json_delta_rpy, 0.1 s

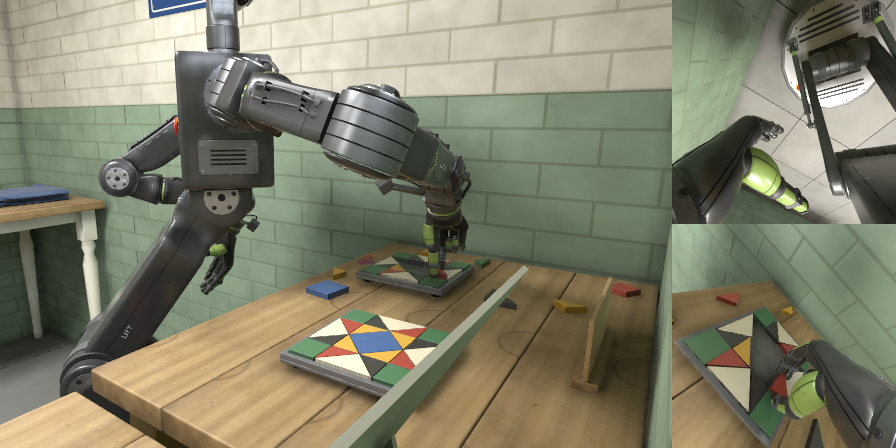R 397 -211 860, 0 0 -100, 55 83 0, 26, tips 15 25 124, 24 66 125, 6 67 125, -10 41 61, -21 40 55. L -63 192 755, -86 -22 -46, -39 -32 87, 96, tips 15 12 123, 21 -106 124, 4 -106 125, -13 -107 122, -28 -104 102. Base. Camera -24 -1025 1135, 25 94 -21, 97 -26 0

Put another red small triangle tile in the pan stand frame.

{"right": {"position": {"x": -0.9, "y": -0.5, "z": 0.3}, "grip": 0.29, "thumb": {"thumb_x": -0.3, "thumb_y": -4.5, "thumb_z": 0.7}, "index": {"index_x": 0.0, "index_y": 4.0, "index_z": 0.0}, "middle": {"middle_x": 0.0, "middle_y": 3.0, "middle_z": 1.0}, "ring": {"ring_x": 0.0, "ring_y": -0.8, "ring_z": 1.8}}}
